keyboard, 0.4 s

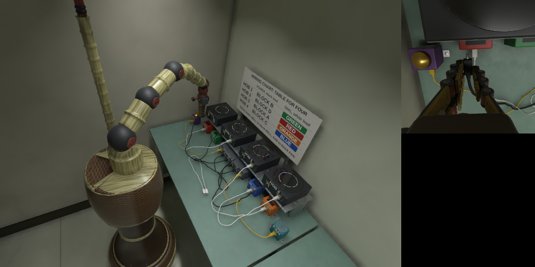R 79 992 1383, 4 100 2, 44 0 -90, 15. Base. Camera 1164, 4 65 76, 100 -7 0

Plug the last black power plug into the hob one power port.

> d11 w4 x15
